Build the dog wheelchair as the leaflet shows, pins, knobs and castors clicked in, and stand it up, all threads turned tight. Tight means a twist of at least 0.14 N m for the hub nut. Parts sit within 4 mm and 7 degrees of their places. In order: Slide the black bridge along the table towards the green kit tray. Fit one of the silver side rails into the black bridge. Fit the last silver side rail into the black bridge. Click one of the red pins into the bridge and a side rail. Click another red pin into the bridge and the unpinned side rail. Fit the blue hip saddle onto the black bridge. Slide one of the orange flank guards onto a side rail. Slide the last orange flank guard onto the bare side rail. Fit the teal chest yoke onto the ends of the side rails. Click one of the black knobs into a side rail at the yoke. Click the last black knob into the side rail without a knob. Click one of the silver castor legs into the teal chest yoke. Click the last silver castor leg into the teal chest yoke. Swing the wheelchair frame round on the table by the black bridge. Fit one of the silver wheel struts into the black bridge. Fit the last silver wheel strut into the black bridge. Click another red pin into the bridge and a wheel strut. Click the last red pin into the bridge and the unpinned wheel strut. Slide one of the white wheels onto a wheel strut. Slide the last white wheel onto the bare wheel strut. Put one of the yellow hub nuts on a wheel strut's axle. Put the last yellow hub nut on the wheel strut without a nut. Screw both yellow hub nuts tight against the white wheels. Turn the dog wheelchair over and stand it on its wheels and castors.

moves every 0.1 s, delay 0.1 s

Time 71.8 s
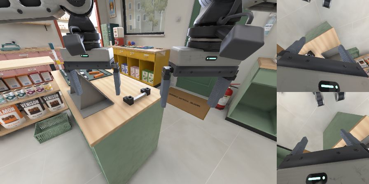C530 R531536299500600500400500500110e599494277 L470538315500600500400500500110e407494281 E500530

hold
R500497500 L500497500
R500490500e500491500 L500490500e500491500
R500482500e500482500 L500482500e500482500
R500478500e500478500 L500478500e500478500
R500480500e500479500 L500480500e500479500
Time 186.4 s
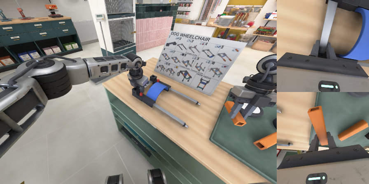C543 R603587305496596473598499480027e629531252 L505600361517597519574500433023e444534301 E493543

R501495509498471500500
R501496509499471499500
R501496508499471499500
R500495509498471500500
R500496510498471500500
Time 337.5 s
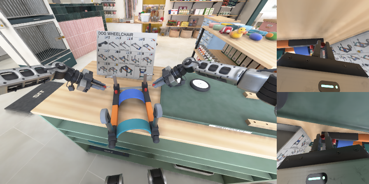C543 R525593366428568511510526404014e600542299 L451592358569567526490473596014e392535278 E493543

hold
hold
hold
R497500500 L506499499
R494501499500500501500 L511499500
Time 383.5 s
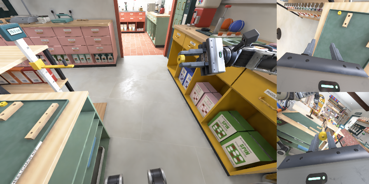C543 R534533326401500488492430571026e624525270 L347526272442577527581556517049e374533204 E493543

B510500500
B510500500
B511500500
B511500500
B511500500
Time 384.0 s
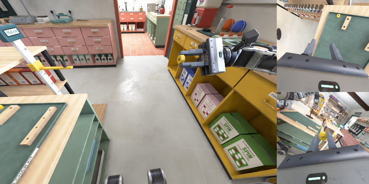C543 R534533326401500488492430571026e624525270 L347526272442577527581556517049e374533204 E493543

B510500500
B509500500
B509500500
B509500500
B508500500
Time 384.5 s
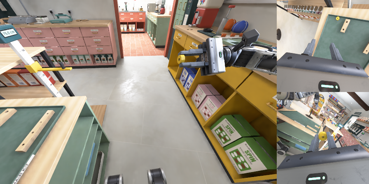C543 R534533326401500488492430571026e624525269 L347526272442577527581556517049e375533204 E493543

B507500500
B506500500
B506500500
B505500500
B504500500
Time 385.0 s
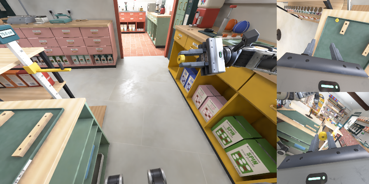C543 R534533326401500488492430571026e624525269 L347526272442577527581556517049e375533204 E493543

B503500500
hold
B501500500
R500500500
hold
hold
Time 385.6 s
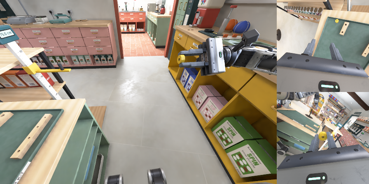C543 R534533326401500488492430571026e624525270 L347526272442577527581556517049e374533204 E493543

hold
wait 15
L497505501499500498500
L494513504498500496500e500495496
L488524507497500493500
L483534509495500489500
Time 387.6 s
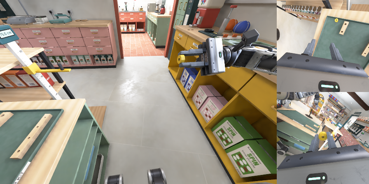C543 R534533326401500488492430571026e624525270 L346528272444579526583554517049e375532203 E493543

L477544513494500486500
L475552516493500484500
L473555516492500483500
L473555515492500483500
L473554515492500483500
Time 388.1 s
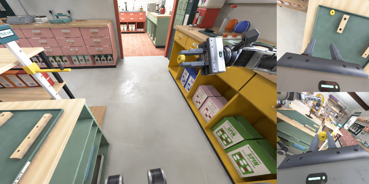C543 R534533326401500488492430571026e624525270 L334552279467593515594532512049e373530208 E493543

L474552515492500483500
L477547514493500485500
L481539512495500488500
L486526509496500492500e501502540
L492516505497500495500e502500529
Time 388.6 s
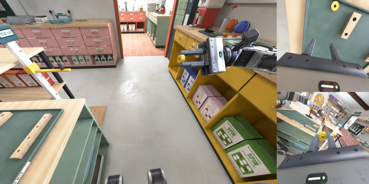C543 R534533326401500488492430571026e624525270 L322576286493600503599506510049e371530231 E493543

L496506503e502500514
Le501500503
hold
hold
B500500499
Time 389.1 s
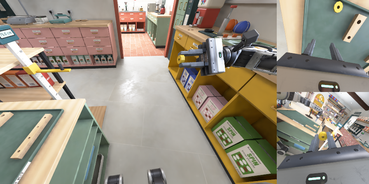C543 R534533326401500488492430571026e624525270 L319582288500600500600500510049e372531239 E493543

B500500489
B500500472
R501500500 L501500502 B500500455
L501500502500501500500 B500500447
R501500500 L501500501 B500500451
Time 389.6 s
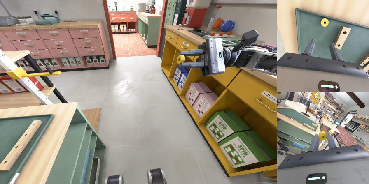C543 R535533326401500488492430571026e624525270 L319582288500600500600500510049e372531239 E493543

L500500500 B500500464
B501500483
R498500500 L499500498 B508500496
B522500502
B535500501
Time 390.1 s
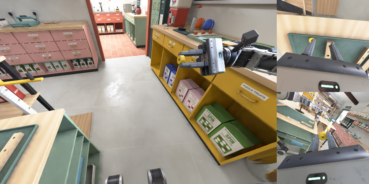C543 R534533326401500488492430571026e624526269 L319582288500600500600500509049e372531239 E493543

B540500500
B532500499
B516500501
B502500510
B497500526
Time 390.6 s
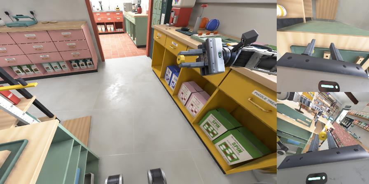C543 R534533326401500488492430571026e624525269 L319583288500600500600500509049e372531239 E493543

L499500498 B498500539
L499501499500499500500 B500500542
B500500533
hold
R501500500 L501500502
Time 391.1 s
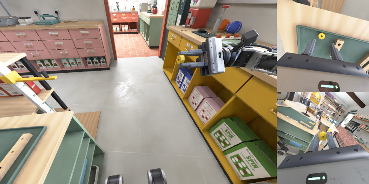C543 R534533326401500488492430571026e624525269 L319583287500600500600500510049e372531239 E493543

hold
hold
hold
L498507501
L496516501
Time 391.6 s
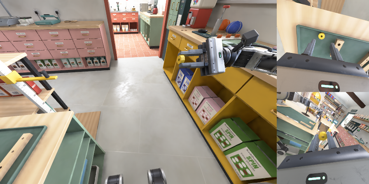C543 R534533326401500488492430571026e624525270 L319583288500600500600500510049e372531239 E493543

L496525501
L497530501
L498529501
L499524500
L500514500
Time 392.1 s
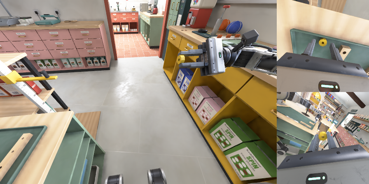C543 R534533326401500488492430571026e624525270 L317597288500600500600500510049e373535243 E493543

hold
hold
hold
R500504505 L499500500500500500460
R499508512 L500500500500500500460
R499516522 L500500500500500500460
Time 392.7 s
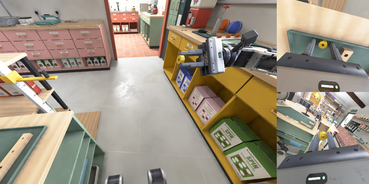C543 R534534327401500488492430571026e624525271 L317599288500600500600500510047e373536243 E493543

R498522531 L500498499500500500490
R498529540 L500490500500500500490
R498533546 L502480502501500500490
R498535548e466512542 L510474506502500499500
R497534547e461513541 L520473512503500499500
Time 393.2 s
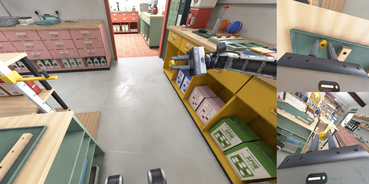C543 R534546345401500488491430571026e614528287 L318595289500600500600500510026e373534242 E493543

R497531543 L534477522505501498500
R498526537 L545481528507501498500
R499518526 L551483531508500497500
R499511516 L552482532509500497500
R499505508 L552482532509500497500
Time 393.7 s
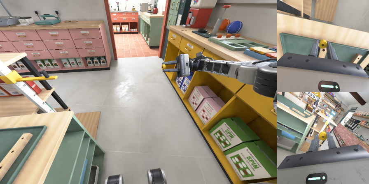C543 R533561365401500488491430571026e594537304 L336583300502599511600497509026e371531232 E493543

L552482533509500497500
L552482532509500497500
L551482532509501497500
R501500500 L551483532508501497500
L551482532508500497500e501498516
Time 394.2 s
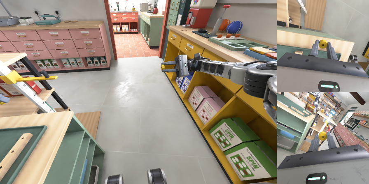C543 R532563367401500488492430571026e591539305 L364573317506596527599492508026e371531232 E493543

L552482532508500497500e501497518
L551482532509501498500e503497522
L551483532509501498500e505499524
L551481532509500497500e507498526
L551481531508500497500e509497529
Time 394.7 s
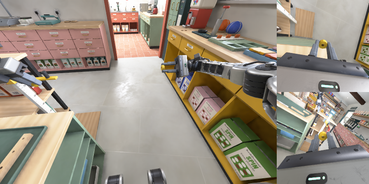C543 R532563367401500488492430571026e591539305 L389565333510591539599487505026e373530243 E493543

L551482531508500498500e511495532
L551482531509500498500
L550481531509501498500
L545483528508501498500
L538486524507500498500
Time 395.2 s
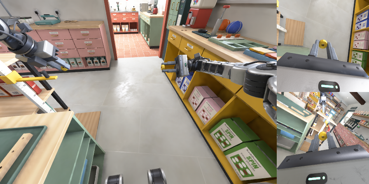C543 R532563367401500488492430571026e591539305 L416554350514584553598482503026e379528260 E493543

L527490516505500499500
L516494510503500499500
L507497505
hold
hold
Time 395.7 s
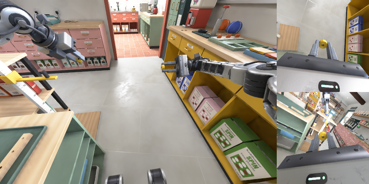C543 R532563367401500488492430571026e591539305 L432549360516578560598479501026e385527269 E493543

hold
B497500500
B488500500
B474500500
B461500500
B451500500
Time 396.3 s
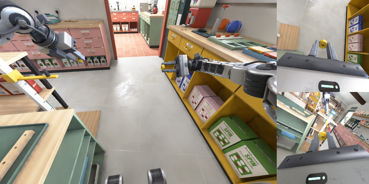C543 R532563367401500488492430571026e591539305 L432549360516578560598479501026e385527269 E493543

B443500501
B438500501
B437500501
B439500500
B444500500
